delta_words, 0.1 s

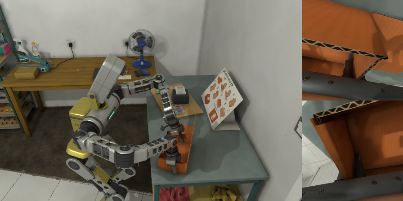R 138 1108 855, 18 98 -12, 28 7 96, 12. L 203 1107 1086, 41 90 -12, 27 0 96, 3. Base. Camera 1131, 0 59 81, 100 0 0

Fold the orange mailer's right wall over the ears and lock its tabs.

R right 1 down 3 away 2 tipnear 2 close 6 L left 1 down 5 near 2 tipright 1 close 2 B500500500
